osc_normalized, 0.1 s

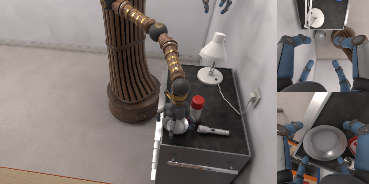R 915 -367 991, 3 0 -100, 82 57 2, 160, tips 0 -89 179, 90 0 178, 0 90 179, -90 0 179. L 639 131 1406, 0 0 -100, 0 -100 0, 101, tips 0 60 179, 60 0 179, 0 -60 179, -61 0 179. Camera 1356 -938 2005, -54 40 -74, 59 80 0

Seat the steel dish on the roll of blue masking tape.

[0.009, 0.011, -0.003, 0.002, 0.017, 0.000, -0.58, 0.000, 0.013, -0.003, -0.018, 0.000, 0.000, 0.000, -0.018, 0.000, 0.017, 0.000, 0.000, 0.000, 0.000, 0.000, 0.000, 0.000, 0.000, -0.05, 0.000, 0.000, 0.000, 0.000, 0.000, 0.000, 0.000, 0.000, 0.000, 0.000, 0.000, 0.000]
